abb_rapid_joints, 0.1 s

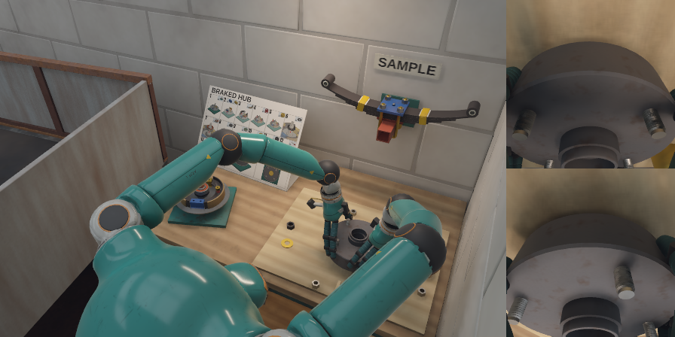R joints 108 36 -122 65 -39 49 35, 582 -96 52, 5 25 -97, -99 14 -1, 126, tips 0 -78 144, 12 65 149, -12 79 144. L joints 107 27 -116 60 -46 50 50, 579 10 53, 7 -24 -97, 98 22 2, 126, tips 0 79 143, 12 -67 148, -12 -81 142. Torso joints 486. Base. Camera -226 -452 1010, 55 57 -61, 69 -72 -4
T_ROB_R: MoveAbsJ [108.0,35.8,-122.2,65.0,-38.6,49.1,34.7], vmax, fine, tool0;
T_ROB_R: g_MoveTo 126.1;
T_ROB_R: Set_thumb [0.0,-77.6,143.7];
T_ROB_R: Set_index [11.5,64.7,149.1];
T_ROB_R: Set_middle [-11.5,79.2,143.7];
T_ROB_L: MoveAbsJ [107.2,26.6,-115.6,60.2,-46.3,50.5,50.4], vmax, fine, tool0;
T_ROB_L: g_MoveTo 126.1;
T_ROB_L: Set_thumb [0.0,78.5,143.1];
T_ROB_L: Set_index [11.5,-67.4,148.5];
T_ROB_L: Set_middle [-11.5,-81.4,142.2];
Set_torso [486.1];
Set_base [0.0,0.0,0.0];

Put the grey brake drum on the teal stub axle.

T_ROB_R: MoveAbsJ [108.3,34.8,-121.6,65.3,-38.1,48.5,35.2], vmax, fine, tool0;
T_ROB_R: g_MoveTo 117.8;
T_ROB_R: Set_thumb [0.0,-39.0,151.7];
T_ROB_R: Set_index [11.5,43.0,152.2];
T_ROB_R: Set_middle [-11.5,43.7,152.8];
T_ROB_L: MoveAbsJ [107.4,25.5,-115.0,59.8,-45.8,50.1,50.8], vmax, fine, tool0;
T_ROB_L: g_MoveTo 121.2;
T_ROB_L: Set_thumb [0.0,39.9,151.5];
T_ROB_L: Set_index [11.5,-43.2,153.0];
T_ROB_L: Set_middle [-11.5,-46.0,152.3];
Set_torso [487.5];
